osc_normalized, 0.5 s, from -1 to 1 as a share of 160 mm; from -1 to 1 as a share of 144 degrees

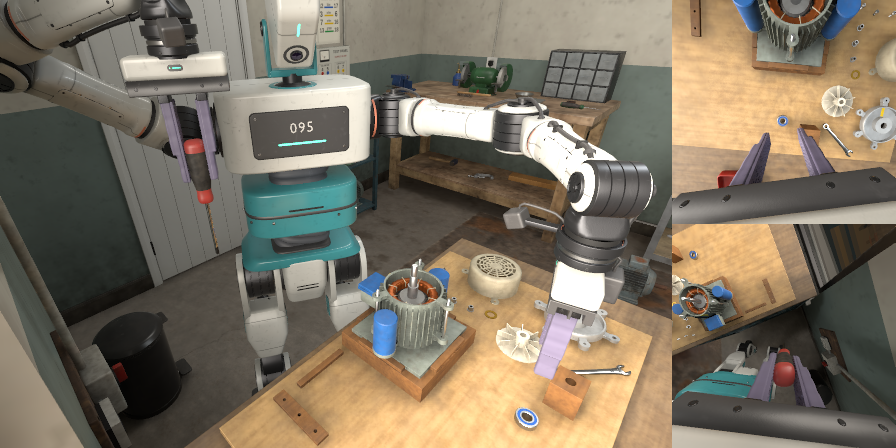R 321 -190 390, 0 0 -100, -1 -100 0, 28. L 611 262 165, -1 0 -100, -69 72 0, 50. Base. Camera 903 -119 597, -85 21 -49, 25 97 -2

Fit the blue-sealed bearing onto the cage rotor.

[0.000, 0.000, 0.000, 0.000, 0.000, 0.000, 0.99, -0.003, -0.001, -0.573, 0.000, -0.002, 0.000, 0.22, 0.000, 0.000, 0.000]
